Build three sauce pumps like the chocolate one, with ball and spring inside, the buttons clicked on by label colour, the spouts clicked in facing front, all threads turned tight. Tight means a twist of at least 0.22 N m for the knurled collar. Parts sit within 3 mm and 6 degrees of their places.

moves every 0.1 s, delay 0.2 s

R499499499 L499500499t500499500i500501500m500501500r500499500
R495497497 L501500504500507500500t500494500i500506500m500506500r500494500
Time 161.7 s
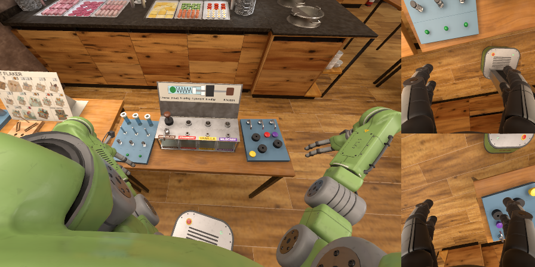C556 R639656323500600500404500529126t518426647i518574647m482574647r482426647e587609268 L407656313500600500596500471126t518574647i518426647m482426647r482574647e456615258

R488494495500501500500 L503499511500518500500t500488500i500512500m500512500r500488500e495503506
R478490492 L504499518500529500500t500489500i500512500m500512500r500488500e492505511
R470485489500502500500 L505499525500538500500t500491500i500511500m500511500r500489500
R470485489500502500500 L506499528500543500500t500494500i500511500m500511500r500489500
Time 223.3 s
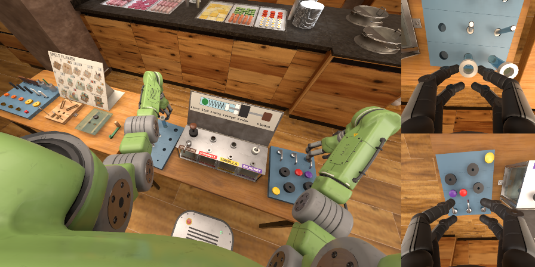C556 R623649316500600500405500532046t518469647i518531646m482531646r482469646e576610260 L444677401500600500405500532029t518523647i518478647m482487644r482514644e450606324

L521469488t500492498m500502500
L532464484t500490497i500514496m500503499r500497499
L540460481t500488496i500516494m500505498r500495498
L543459479t500487496i500518494m500506498r500494498
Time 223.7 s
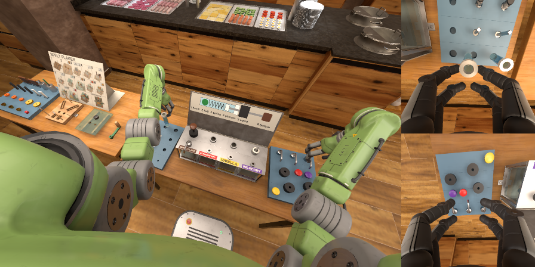C556 R623649316500600500405500532046t518469647i518531646m482531646r482469646e576611260 L452664397500600501405500532028t518523647i518478646m482489643r482512643e454606319

L543458479t501486495i500520493m500506498r500494498
L542459479t501485495m500505498r500495498
L544461479t500487495i500519493m500502499r500498499
L548470478t500489496i500516494m500499500r500501500
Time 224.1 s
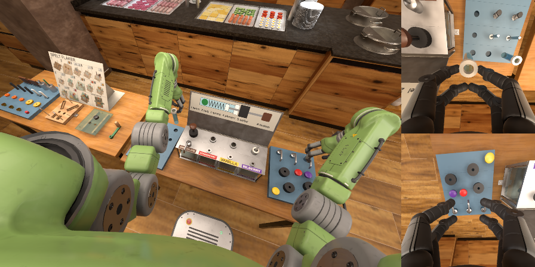C556 R623650316500600500405500532046t518469647i518531646m482531646r482469646e575611260 L471646388500600501405499532027t519522647i518479646m482494641r482507641e462601313

L551480477t500490496i500514495m500497501r500503501
L555491475t500491497i500513496m500497501
L556500475t500488496i500517494m500501500r500499500
L556504475t500486495i500519493m500504498r500496498
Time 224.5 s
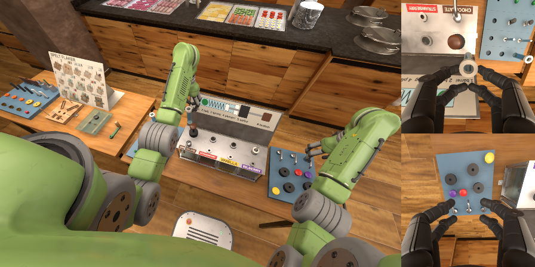C556 R623650316500600500405500532046t518469647i518531646m482531646r482469646e575611260 L493637379500600500405499532028t518523646i518479646m482492642r482509642e471598308

L556504476i500520493m500505498r500495498
L556503476
L555503475t500486495
L555503476
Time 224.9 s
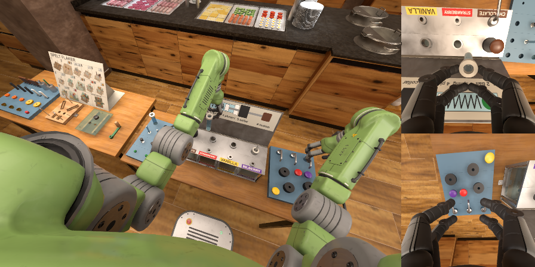C556 R623650316500600500405500532046t518469647i518531646m482531646r482469646e575611260 L518639368499600500405499532027t518522646i518479646m482494641r482507641e482600305

L552504477
L542502481
L530501486
L517500492
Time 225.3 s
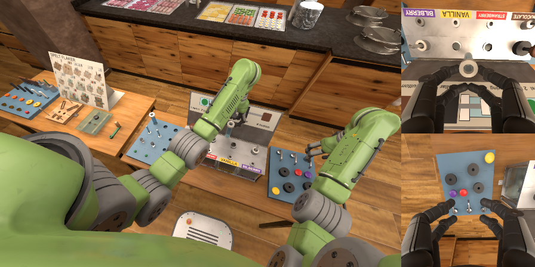C556 R623650316500600500405500532046t518469647i518531646m482531646r482469646e575611260 L540641359499600500405499532027t518522646i518479646m482494641r482507641e493601303

L507500495
hold
hold
hold
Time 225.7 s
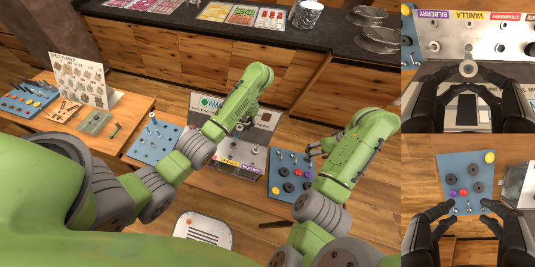C556 R623650316500600500405500532046t518469647i518531646m482531646r482469646e575611260 L546641357500600500405500532027t518522646i518479646m482494641r482507641e496602302

L499499499
L498500499500500499500
L491502495498500494500
L483505492497500489500
L479505490496500487500
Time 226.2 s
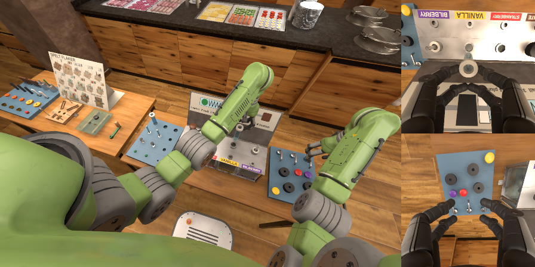C556 R623650316500600500405500532046t518469647i518531646m482531646r482469646e575611260 L545641356501600499405502533027t518522646i518479646m482494641r482507641e493604302

L481504490496500488500
L489504494497500493500
L496505498
L498503500
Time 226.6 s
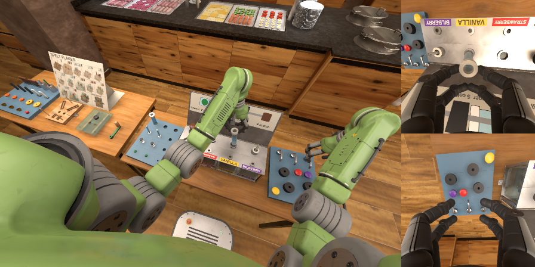C556 R623649317500600500405500532046t518469647i518531646m482531646r482469646e576611260 L539644352519598494407520532027t518522646i518479646m482494641r482507641e485612298

L498501500500500501500
L503499498502500505500
L509498495504500510500
L512499494505500513500
